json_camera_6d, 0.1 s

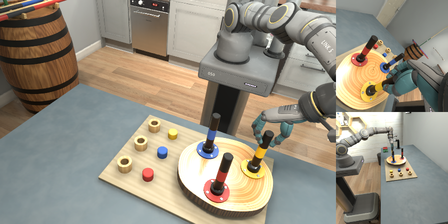R 235 68 562, -6 76 64, -86 -37 36, 15, tips 13 25 105, 20 51 105, 5 54 105. Base. Camera 577, 6 -76 -64
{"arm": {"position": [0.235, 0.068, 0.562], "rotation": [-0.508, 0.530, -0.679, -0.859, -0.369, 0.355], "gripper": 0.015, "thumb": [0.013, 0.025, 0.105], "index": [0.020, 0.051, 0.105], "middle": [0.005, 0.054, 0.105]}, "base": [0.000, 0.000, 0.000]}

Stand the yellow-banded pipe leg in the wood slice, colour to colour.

{"arm": {"position": [0.236, 0.068, 0.564], "rotation": [-0.294, 0.601, -0.743, -0.954, -0.235, 0.187], "gripper": 0.017, "thumb": [0.013, 0.025, 0.104], "index": [0.020, 0.053, 0.105], "middle": [0.005, 0.056, 0.105]}, "base": [0.000, 0.000, 0.000]}
